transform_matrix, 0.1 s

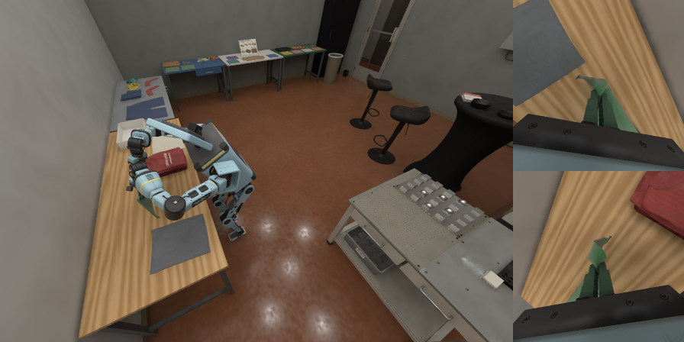R 534 -139 294, 32 -1 -95, -71 -66 -23, 5. L 539 111 293, 33 0 -95, 60 -77 21, 5. Base. Camera 237 1018 1187, -33 -61 -72, -88 47 0
right matrix: 0.625 -0.714 0.315 0.534 -0.750 -0.661 -0.013 -0.139 0.218 -0.228 -0.949 0.294; gripper: 0.005
left matrix: 0.727 0.605 0.325 0.539 0.639 -0.769 0.001 0.111 0.250 0.207 -0.946 0.293; gripper: 0.005
base: 0.000 0.000 0.000

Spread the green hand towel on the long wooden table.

right matrix: 0.604 -0.706 0.370 0.567 -0.756 -0.654 -0.011 -0.146 0.250 -0.273 -0.929 0.294; gripper: 0.000
left matrix: 0.715 0.584 0.384 0.574 0.635 -0.773 -0.008 0.104 0.292 0.250 -0.923 0.294; gripper: 0.000
